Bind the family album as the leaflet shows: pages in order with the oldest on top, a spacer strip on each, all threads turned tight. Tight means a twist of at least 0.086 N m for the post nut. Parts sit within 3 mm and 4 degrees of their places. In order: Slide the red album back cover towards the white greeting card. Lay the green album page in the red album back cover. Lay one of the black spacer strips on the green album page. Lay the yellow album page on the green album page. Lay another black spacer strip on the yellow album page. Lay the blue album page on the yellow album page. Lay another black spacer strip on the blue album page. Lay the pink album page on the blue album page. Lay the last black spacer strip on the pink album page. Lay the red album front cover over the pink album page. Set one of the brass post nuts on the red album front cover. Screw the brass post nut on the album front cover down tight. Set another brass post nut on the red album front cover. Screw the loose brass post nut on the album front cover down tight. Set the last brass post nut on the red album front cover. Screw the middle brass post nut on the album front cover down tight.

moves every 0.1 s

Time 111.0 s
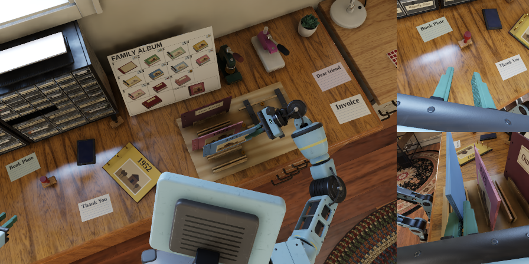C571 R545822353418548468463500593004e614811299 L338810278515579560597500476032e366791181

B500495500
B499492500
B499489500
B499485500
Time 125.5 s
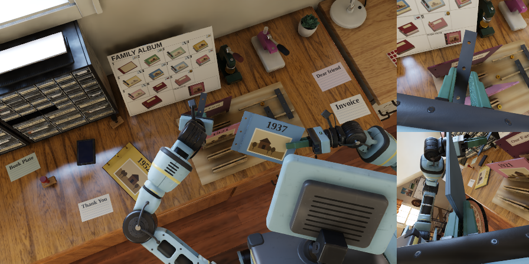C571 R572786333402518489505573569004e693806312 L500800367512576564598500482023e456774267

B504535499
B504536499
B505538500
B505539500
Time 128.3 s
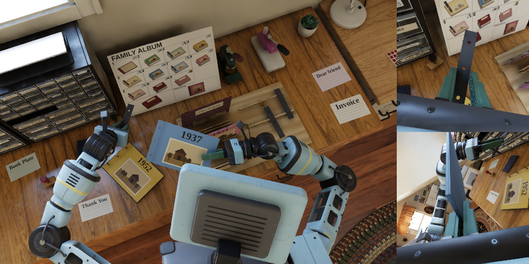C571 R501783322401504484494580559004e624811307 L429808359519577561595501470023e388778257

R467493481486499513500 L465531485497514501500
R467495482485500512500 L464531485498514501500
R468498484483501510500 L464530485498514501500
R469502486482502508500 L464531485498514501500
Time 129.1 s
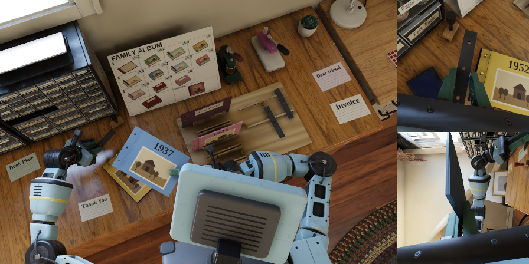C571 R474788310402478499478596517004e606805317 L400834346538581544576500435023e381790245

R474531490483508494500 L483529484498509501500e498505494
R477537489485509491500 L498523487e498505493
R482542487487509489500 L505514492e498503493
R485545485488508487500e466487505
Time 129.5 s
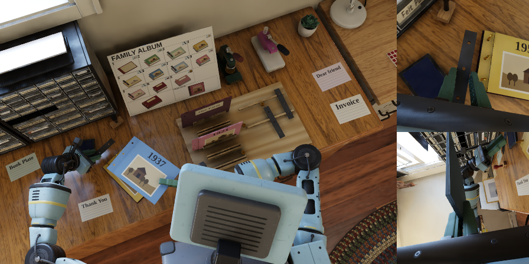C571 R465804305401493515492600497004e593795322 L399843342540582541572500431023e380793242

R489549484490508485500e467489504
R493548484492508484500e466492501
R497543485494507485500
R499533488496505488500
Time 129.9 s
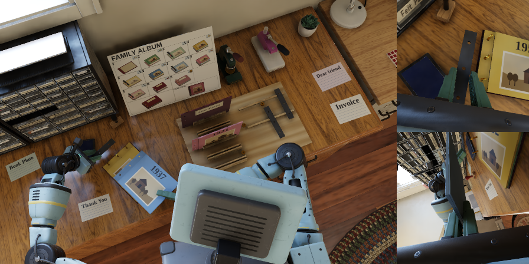C571 R462824298405516525513598485004e579792323 L399843342540582541572500431023e380793242

R500520492498503493500
hold
R500501499
hold
L501500500
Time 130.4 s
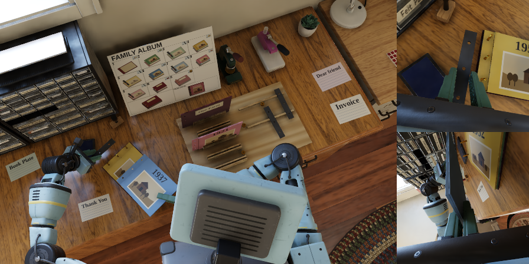C571 R462827297406521526517597484004e576793322 L399842342540582541572500431023e380793242

L509500505501501500500
L520501512
L533501520501502500500
L541500525501502499500
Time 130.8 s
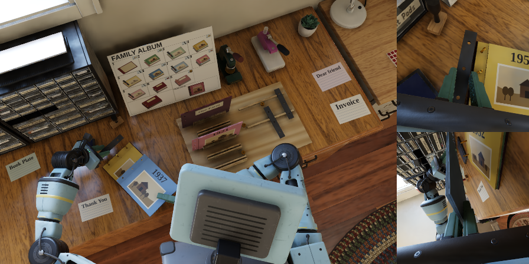C571 R462827297406520526517597484004e576793322 L409843348541581541570500429023e382794246

R500500500 L545500528501502499500
L546500528
L544500525501501499500
L541500521502502499500e515498523
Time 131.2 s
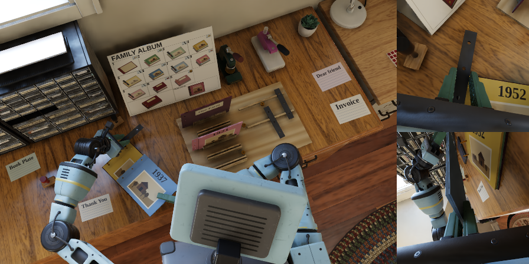C571 R462827297406520526517597484004e576793322 L429843359543580541569500427023e389795259

L535501507e508497513
L528501490
L519503483
L511505487
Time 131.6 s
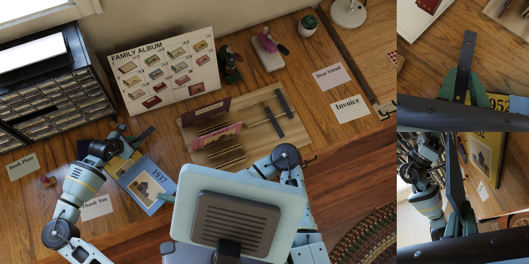C571 R462827297406520526517597484004e576793322 L439844356543580542568501427023e390794260

L506508493
L502510497
L500510499
L499510500
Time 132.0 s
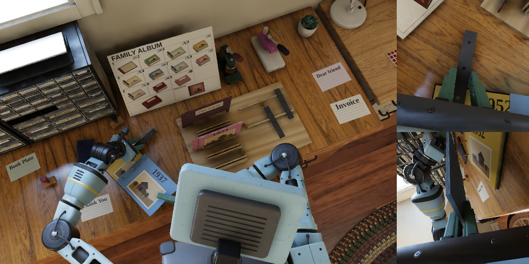C571 R462827297406520526517597484004e576793322 L440848355544580541568501427023e389796259

L500507501
L499503501
L499500501
L499500501
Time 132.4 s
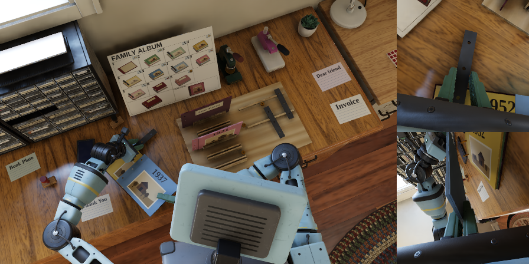C571 R462827297406520526517597484004e576793322 L440849355544580541568501427023e390796260

L499500501
L499500501
L499500501
L499500501
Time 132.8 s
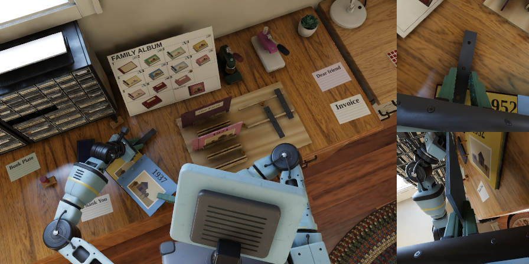C571 R462827297406520526517597484004e576793322 L439849356544580541568501427023e390797260

L500494500
L501486499
L494484497
L484488494
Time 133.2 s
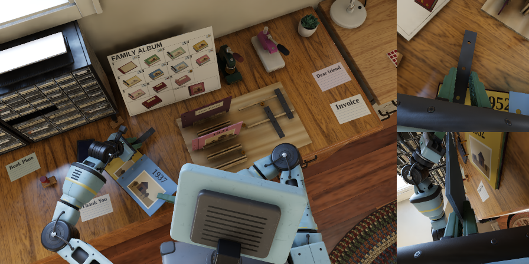C571 R462827297406520526516597484004e576793322 L438844355543580541568501427023e389795259

L471493490499499500500
L460497486499498500500
L453499484499498501500
L452500484499498501500
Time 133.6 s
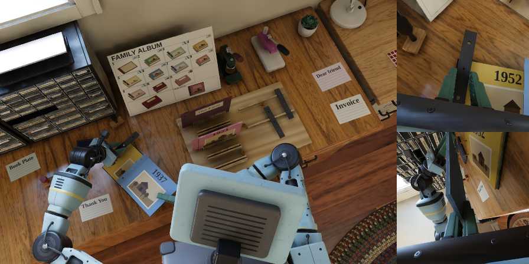C571 R462827297406520526517597484004e576793322 L420843349542581542570501428023e384794251

L453499484e491496482
L454500484498498501500e492494481
L460499486
L470500490
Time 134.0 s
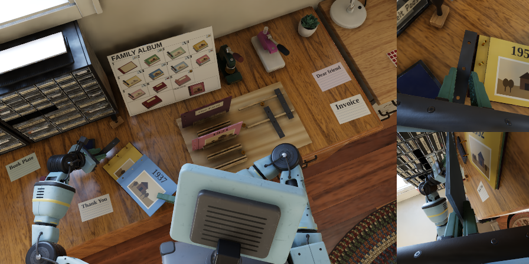C571 R462827297406520526517597484004e576793322 L402842343540582541571500430023e381793243

L482500494
hold
L499500500
hold
hold
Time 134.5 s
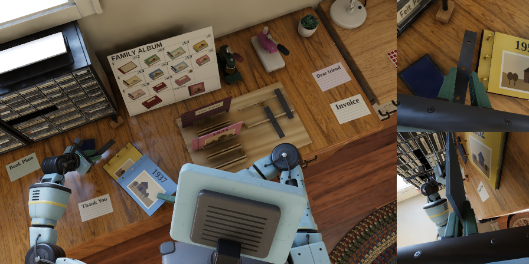C571 R462827297406520526517597484004e576793322 L399843342540582541571500430023e380793242

hold
L512499507
L525499515501501500500
L537499522501502500500
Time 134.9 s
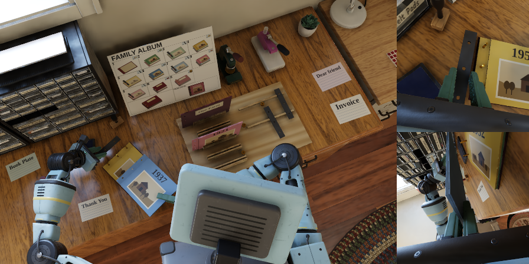C571 R462827297406520526517597484004e576793322 L406842346541582541571500429023e381793245

L543499526501502499500
L546499528501502499500
L544499527501502499500
L543499523501502499500e516498527
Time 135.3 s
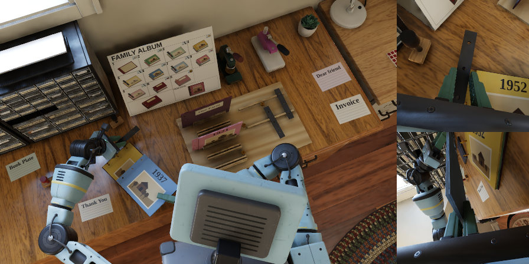C571 R462827297406520526517597484004e576793322 L425842357543581540568500427023e388794257

L540499517501502500500
L532500500501501500500
L524501486
L515503483
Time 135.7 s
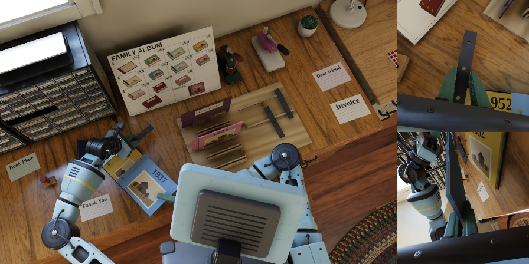C571 R462827297406520526517597484004e576793322 L438842356544580541567501426023e390793261

L509506489
L505509495
L501510498
L500510499
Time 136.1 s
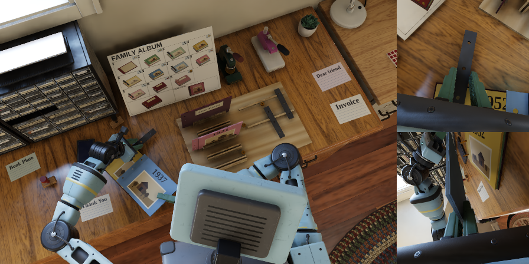C571 R462827297406520526517597484004e576793322 L439846354544580541567501426023e389795259

L500509500
L500506501
L498502502
hold
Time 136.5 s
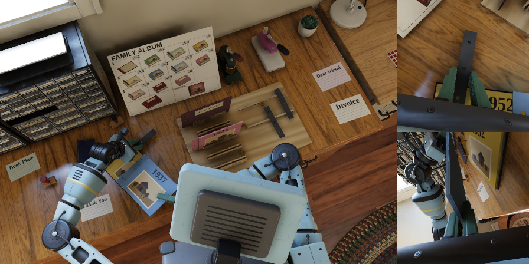C571 R462827297406520526517597484004e576793322 L439848355544580541567501426023e389796259

L499500501
L499500501
L499500502
hold
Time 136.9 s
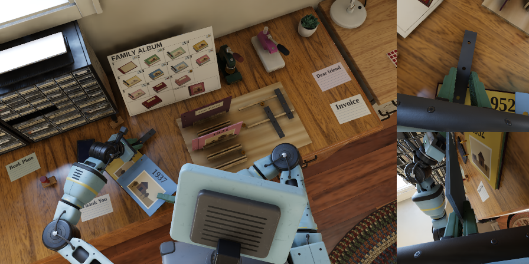C571 R462827297406520526517597484004e576793322 L439848355544580541567501426023e389796260

L499498501
L500492500
L499485498
L492485495
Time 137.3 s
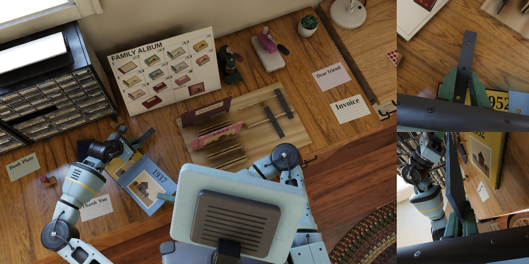C571 R462827297406520526517597484004e576793322 L438844355544580541567501426023e389795259

L481490493
L468496490499499500500
L459499486499498500500
L454501484499497501500e488496477
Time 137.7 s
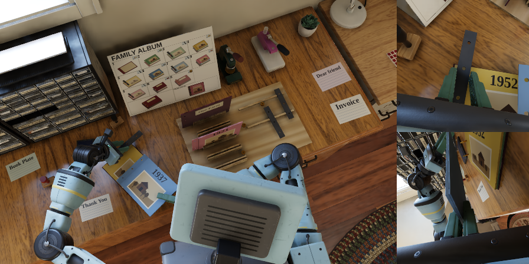C571 R462827297406520526517597484004e576793322 L424842350543581541569500427023e385794253

L453501484
L453500485499498501500
L455502485498498501500
L464500488499498500500
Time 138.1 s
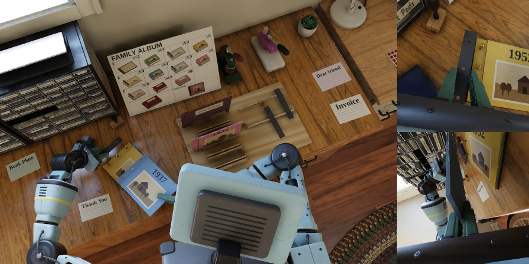C571 R462827297406520526517597484004e576793322 L404842344540582541571500430023e381793244

L473500491
L486500495
hold
hold
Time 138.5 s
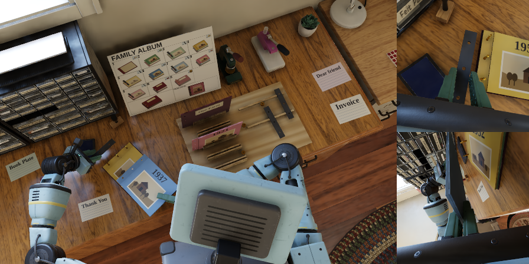C571 R462827297406520526517597484004e576793322 L399842342541582541571500430023e380793242

L500500501
hold
L502500500
L513501499
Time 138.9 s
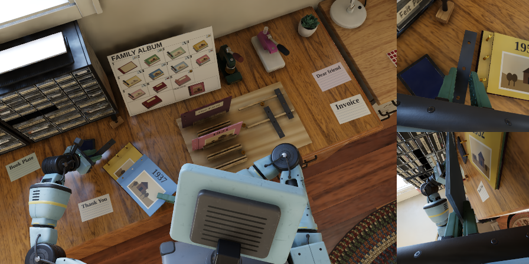C571 R462827297406520526517597484004e576793322 L400842342540582541572500430023e380793242

L525503499500499501500
L531504499
L532504499
L524505498501500499500e500499501
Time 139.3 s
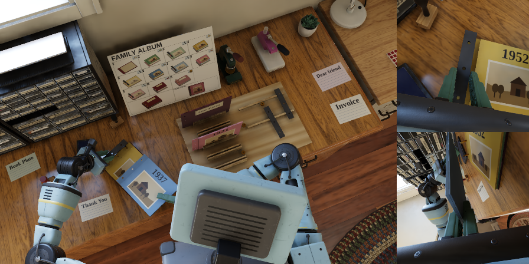C571 R462827297406520526517597484004e576793322 L413844341539582541572500431023e380793242

L514507499
L506508499
L503511499
L500513500
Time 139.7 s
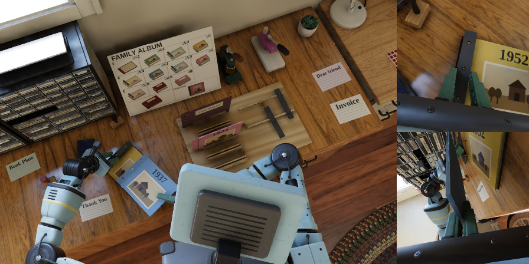C571 R462827297406520526517597484004e576793322 L415848341540582542572500431023e380794242

L499514500
L500509500
hold
hold
hold
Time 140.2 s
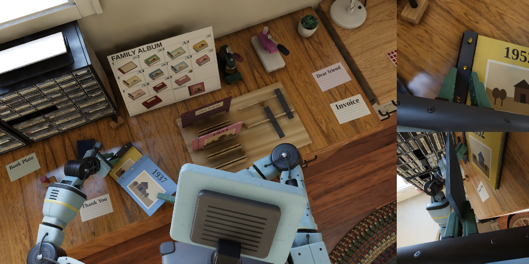C571 R462827297406520526517597484004e576793322 L415851341540581542572500431023e381795242

hold
R496502504 L500500500500500500510
R491504508 L500498500500500500509
R487505513 L499489500
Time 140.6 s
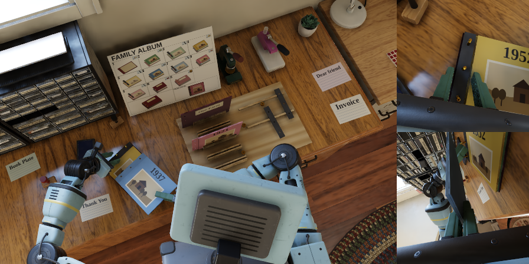C571 R459828299406520526517597484004e575794322 L415851341540582542572500431032e381795242

R484506516e491501499 L496478502
R482508518 L484475507
R481508518 L471479513501500499500
R482508518 L463484518501500498500
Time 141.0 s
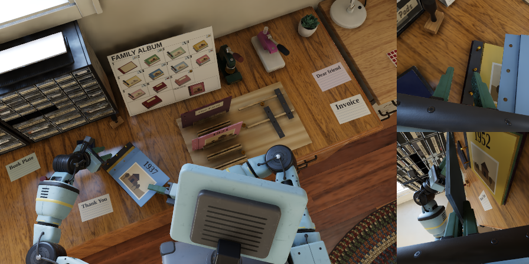C571 R452832307406520526517597484004e571795322 L406841345541581543572500431032e381793243

R485507515 L461488518501501498500
R489505511 L469491515502501498500
R492503509 L477494510
R495501505 L488497505
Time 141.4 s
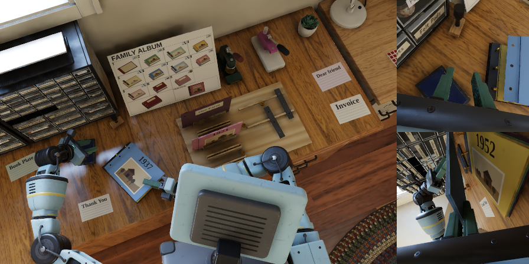C571 R447834312406520526517597484004e568797321 L394838351543579544571500430032e384793250

hold
hold
L500500500
R500501501 L499500500
R495503505500499500500
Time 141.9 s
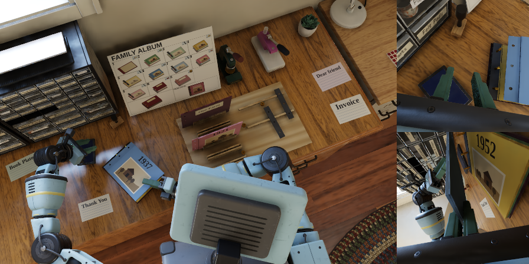C571 R447834312406521526517597484004e568798321 L394837351543579544571500430032e384793250

R490505508
R491508507499499501500
R495509505
R499506502
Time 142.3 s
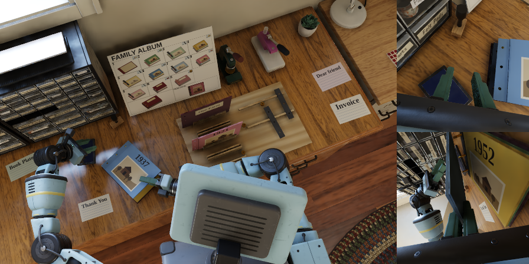C571 R443837315405520525516597483004e566801320 L394837351543579544571500430032e384793250

Re498497500
hold
hold
R499501501
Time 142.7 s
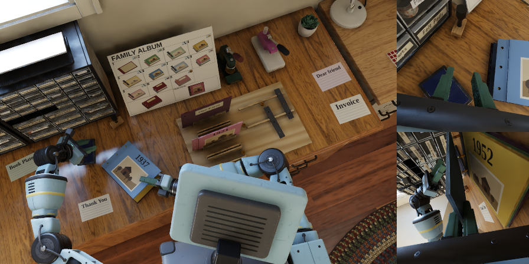C571 R444838315405520525516597483004e566800320 L394837351543579544571500430032e384793250

R499503501
R499506500
R500508500
R500509500
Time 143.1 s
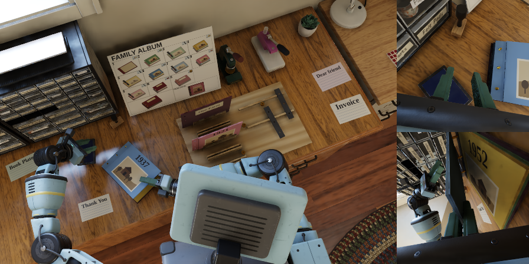C571 R443840315405520525516597483004e566803319 L394837351543579544571500430032e384793250

R500509500
R500506500
hold
hold
R500500500500500500522
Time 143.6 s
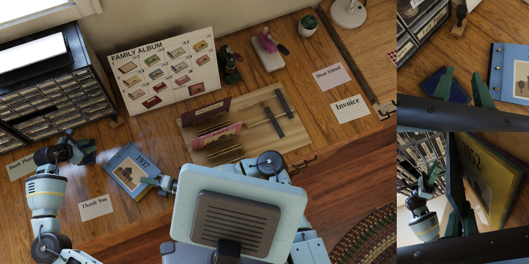C571 R443842315405520525516597483004e566805319 L394837351543579544571500430032e384793250

hold
hold
hold
R500500499500500499500
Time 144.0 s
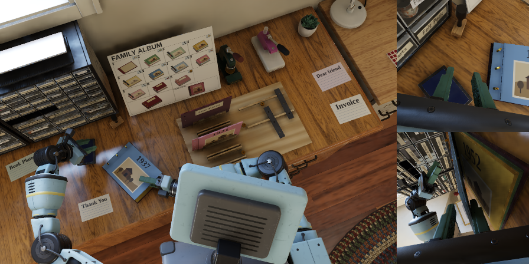C571 R443842315405520525516597483026e566805319 L394837351543579544571500430032e384793250

R501501499500499495500
R502503498500499492500
R504504497500499489500
R505505496500500487500
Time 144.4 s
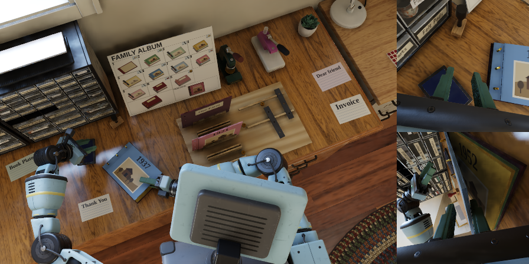C571 R444844314408530524526595483026e563797320 L394837351543579544571500430032e384793250

R504504496500500487500
R504505496499499487500
R504505496499499487500
R504504497500500487500
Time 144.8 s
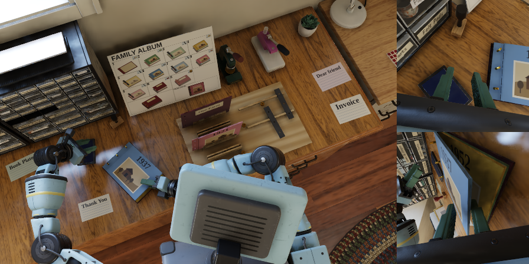C571 R446846312415547523544588483026e557781319 L394837351543579544571500430032e384793250

R505504497500500487500
R505504496500499488500
R507504494500499492500
R510503491500500495500e494486494
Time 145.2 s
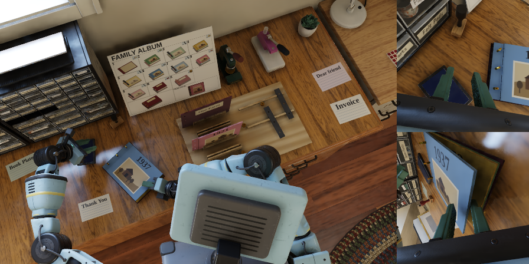C571 R448847310423560522558580483026e550768314 L394837351543579544571500430032e384793250

R512500490e500489497
R511494489
R511486489
R510481491
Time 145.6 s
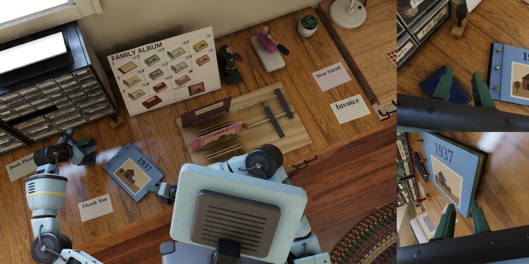C571 R453845306424561522559579483026e551763314 L394837351543579544571500430032e384793250

R506487494
hold
hold
hold
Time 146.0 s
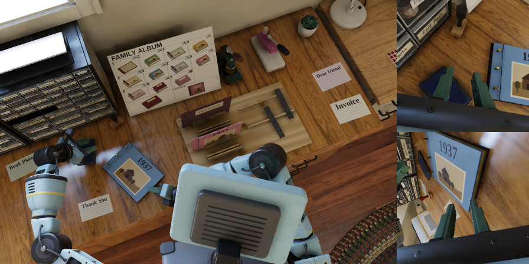C571 R455842304424562522559579483026e553760313 L394837351543579544571500430032e384793250

R512497502503496501500
R525493504507492501500
R537489507510489502500
R542488508513488502500
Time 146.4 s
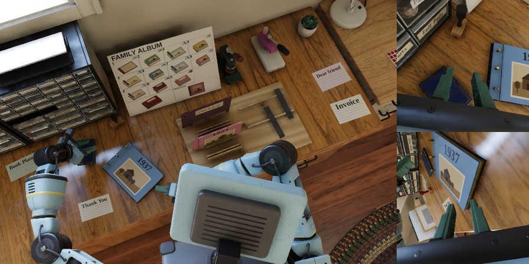C571 R464839306421558520559581496026e564759316 L394837351543579544571500430032e384793250

R544488510513487502500e552494506
R543488511513486502500e554494502
R543487514513486502500
R543488516513486502500
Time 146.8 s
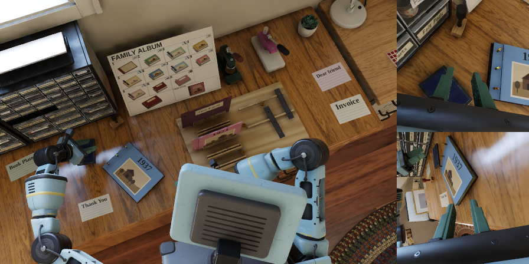C571 R483834311416552515555580524026e587757317 L394837351543579544571500430032e384793250

R543487518514486502500
R543488518513486502500
R541487520513486502500
R541488522513487502500
